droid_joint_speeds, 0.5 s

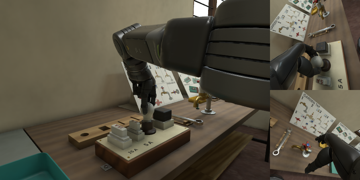R joints 135 11 -84 98 -90 96 -93, 434 49 299, 0 0 -100, 100 0 0, 96, tips 15 -12 123, 21 106 124, 4 106 125, -13 107 122, -28 104 102. L joints 55 96 -37 102 121 -70 -44, 408 437 125, 0 0 -100, -65 76 0, 36, tips 15 -20 124, 24 -71 125, 6 -70 125, -11 -43 56, -22 -42 50. Torso joints 184. Camera -34 746 276, 85 -50 -17, -51 -86 -1

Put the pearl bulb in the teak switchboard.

[0.00, 0.00, 0.00, 0.01, 0.00, 0.00, 0.01, 0.00, 0.000, 0.000, 0.000, 0.000, 0.000, 0.000, 0.000, 0.000, 0.000, 0.000, 0.000, 0.000, 0.000, 0.000, 0.000, 0.11, -0.40, 0.16, -0.33, -0.04, -0.72, -0.62, 0.60, -0.005, 0.046, 0.010, 0.002, -0.029, 0.006, 0.000, -0.024, 0.007, 0.000, 0.000, 0.000, 0.000, 0.000, 0.000, 0.000]
